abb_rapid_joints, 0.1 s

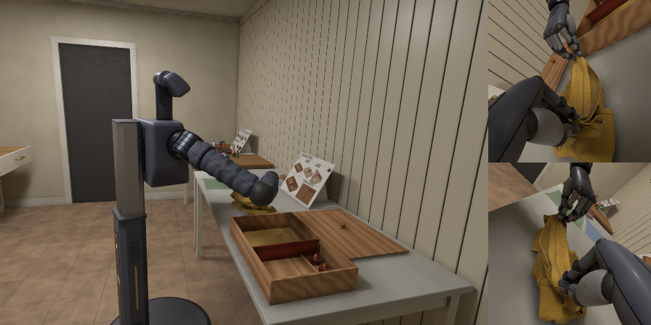R joints 48 53 -65 106 96 -38 -45, 495 -109 107, 16 27 -95, 24 92 31, 0, tips 12 41 124, 21 46 124, 1 50 127, -12 47 122, -28 49 109. L joints 68 54 -91 106 104 -25 -44, 495 94 107, 16 -27 -95, -24 92 -30, 0, tips 14 -37 125, 21 -50 126, 3 -47 125, -12 -47 122, -28 -49 109. Torso joints 722. Base. Camera -375 -1250 605, 55 81 -21, 83 -56 4
T_ROB_R: MoveAbsJ [48.3,53.5,-65.3,105.9,95.6,-38.1,-44.9], vmax, fine, tool0;
T_ROB_R: g_MoveTo 0.0;
T_ROB_R: Set_thumb [12.4,41.3,124.2];
T_ROB_R: Set_index [21.3,45.7,124.1];
T_ROB_R: Set_middle [1.2,50.4,126.7];
T_ROB_R: Set_ring [-12.4,46.6,121.7];
T_ROB_R: Set_little [-28.0,48.7,109.3];
T_ROB_L: MoveAbsJ [68.4,53.9,-91.5,106.1,103.8,-25.4,-44.3], vmax, fine, tool0;
T_ROB_L: g_MoveTo 0.0;
T_ROB_L: Set_thumb [13.6,-37.4,124.8];
T_ROB_L: Set_index [20.9,-50.4,125.7];
T_ROB_L: Set_middle [3.1,-46.9,125.4];
T_ROB_L: Set_ring [-12.3,-47.0,122.0];
T_ROB_L: Set_little [-27.6,-49.2,109.1];
Set_torso [722.2];
Set_base [0.0,0.0,0.0];

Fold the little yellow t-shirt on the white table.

T_ROB_R: MoveAbsJ [48.5,53.6,-64.8,105.9,96.0,-38.1,-44.5], vmax, fine, tool0;
T_ROB_R: g_MoveTo 0.1;
T_ROB_R: Set_thumb [20.3,77.4,104.1];
T_ROB_R: Set_index [18.7,27.3,114.0];
T_ROB_R: Set_middle [5.2,36.6,119.2];
T_ROB_R: Set_ring [-12.4,46.5,121.6];
T_ROB_R: Set_little [-27.8,49.5,109.3];
T_ROB_L: MoveAbsJ [69.1,54.2,-91.4,106.2,104.4,-25.4,-44.1], vmax, fine, tool0;
T_ROB_L: Set_thumb [20.6,-76.7,103.6];
T_ROB_L: Set_index [18.8,-27.3,114.2];
T_ROB_L: Set_middle [4.9,-36.6,119.7];
T_ROB_L: Set_ring [-12.3,-46.8,121.9];
T_ROB_L: Set_little [-28.0,-49.7,109.1];
